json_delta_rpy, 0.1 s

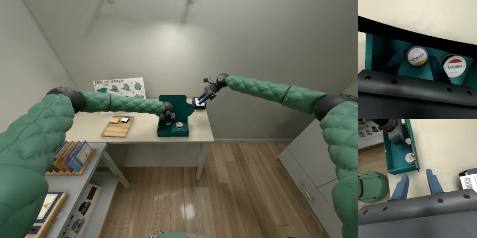R 906 -156 1025, 0 64 -77, 100 0 0, 40. L 865 83 830, 26 0 -97, 1 -100 0, 59. Base. Head 0 42. Camera 151 -2 1542, 73 0 -68, 0 -100 0

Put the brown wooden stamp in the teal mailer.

{"left": {"position": {"x": -1.3, "y": 0.2, "z": 10.4}}}
